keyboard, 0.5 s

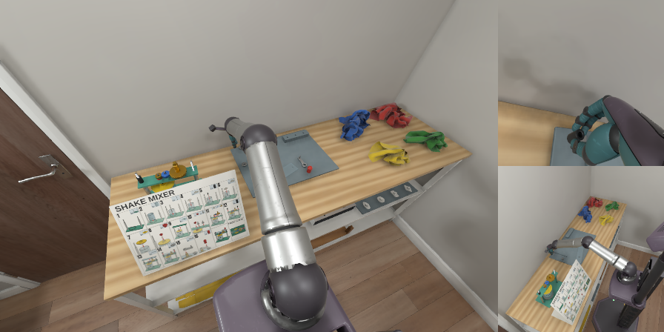R -79 758 826, 0 100 0, 3 0 100, 10, tips 15 33 124, 24 57 125, 6 58 125, -10 42 56, -22 42 51. Base. Camera 833, 0 75 66, 100 0 0

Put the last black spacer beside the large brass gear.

> a33 r44 s58 q4 x10
